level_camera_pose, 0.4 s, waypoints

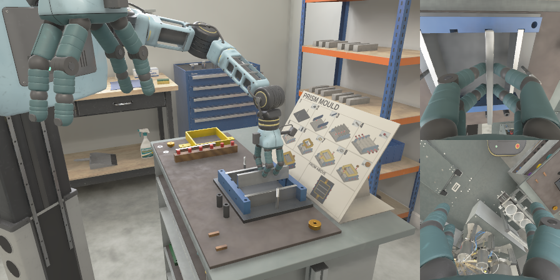R -130 83 361, 0 100 0, 46 0 89, 112, tips 19 -66 131, 19 66 131, -19 66 131, -19 -66 131. L 161 443 856, 2 100 -8, 31 -8 -95, 3, tips 19 9 130, 19 -10 130, -19 -10 131, -19 10 130. Base. Camera 539, -1 37 93, 100 3 0
R468521340500600500546500589112t500500500i500500500m500500500r500500500 L540611464502600492531492405003t500500500i500500500m500500500r500500500 B500500500

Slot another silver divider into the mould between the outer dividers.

R467521340 L540611464501600492531492405000t500477487i500535475m500535476r500467477
